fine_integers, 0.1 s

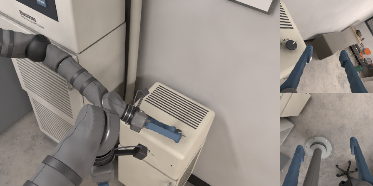R 582 -168 1020, 0 0 -100, 15 -99 0, 124. L 831 66 893, 89 -29 -34, -1 -78 63, 75. Camera 609 -486 1710, 11 67 -73, 99 -10 6
58218,-16759,102043,31319,2381,9,12400,83066,6644,89296,21398,4557,13304,7472

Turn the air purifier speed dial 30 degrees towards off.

58219,-16767,102042,31323,2380,8,12400,84341,7478,88709,22409,2129,14167,7472
